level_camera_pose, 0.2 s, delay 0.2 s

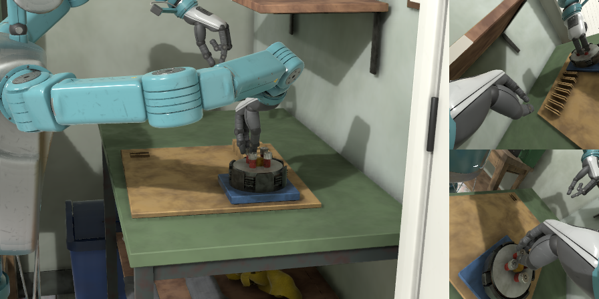R 56 457 1507, -1 100 -1, -38 0 92, 7, tips 11 36 123, 23 54 124, 6 61 126. L -16 325 1814, 17 98 -5, -95 18 27, 1, tips 16 -35 124, 16 -59 125, 7 -43 74. Base. Camera 561, 0 29 96, 100 -1 0
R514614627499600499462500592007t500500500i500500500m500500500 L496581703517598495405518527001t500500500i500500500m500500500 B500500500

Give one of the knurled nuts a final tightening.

R514614627499600499462501593004t500499500m500501500 L496581703517598495405517527001t500501500
